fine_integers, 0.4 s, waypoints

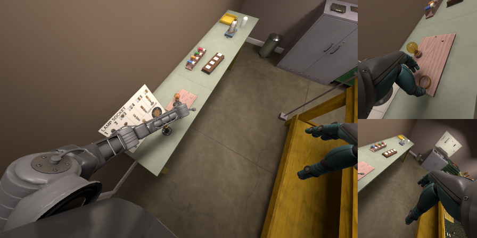R 421 -185 1467, 0 0 -100, 100 0 0, 96, tips 15 -12 123, 21 106 124, 4 106 125, -13 107 122. L 590 294 917, -1 0 -100, -61 -80 0, 58, tips 15 -10 125, 23 -84 125, 6 -83 126, -10 -40 66. Base. Camera 210 35 1747, 35 24 -91, 57 -82 0
42089,-18453,146654,-22206,-22217,9,9600,1493,-1204,12306,2112,10565,12424,394,10633,12532,-1255,10668,12163,59025,29416,91679,-29751,10042,96,5843,1469,-1003,12458,2334,-8362,12513,604,-8330,12572,-993,-4033,6610,0,0,0

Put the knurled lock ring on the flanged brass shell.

42089,-18450,146661,-22207,-22212,13,9600,1492,-1200,12307,2112,10562,12425,393,10631,12533,-1256,10666,12164,58823,29068,88600,-29751,10040,98,5896,1482,-969,12387,2351,-8423,12599,603,-8323,12576,-991,-4032,6620,0,1,0
